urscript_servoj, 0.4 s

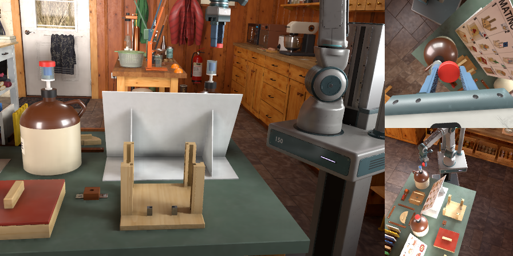R joints 37 -1 -16 106 -1 74 7, 287 -304 400, 0 0 -100, 87 50 0, 44. Torso joints 510. Base. Camera 1110 760 487, -55 -79 -29, -83 56 5
servoj([0.6373, -0.0156, -0.2868, 1.8577, -0.0092, 1.3000, 0.1247])
rq_move(153)
set_torso([0.510])
set_base([0.000, 0.000, 0.0000])

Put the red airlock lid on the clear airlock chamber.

servoj([0.7084, 0.0967, -0.3572, 1.8238, 0.0262, 1.2212, -0.0258])
rq_move(177)
